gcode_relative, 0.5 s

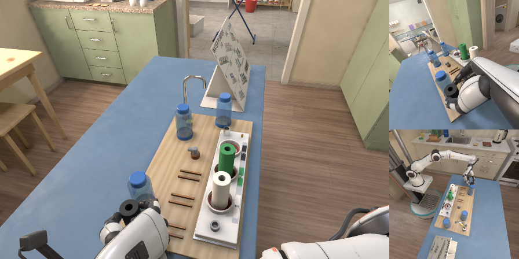R 772 76 111, 56 -54 -62, -70 -72 0, 22, tips 22 37 177, 22 99 178, 9 62 105, -14 57 94, -30 56 84. Base. Camera 543 294 606, 22 -72 -66, -96 -28 -2

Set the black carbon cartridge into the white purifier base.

G91 G1 X0.0 Y0.0 Z0.0 A0.0 B0.0 C0.0 S5.5
M100 (thumb) 1.1 14.1 -3.0
M100 (index) 1.3 -13.2 -2.9
M100 (middle) 0.2 -0.1 -7.2
M100 (ring) 0.1 -0.1 -6.5
M100 (little) 1.3 1.4 -6.8
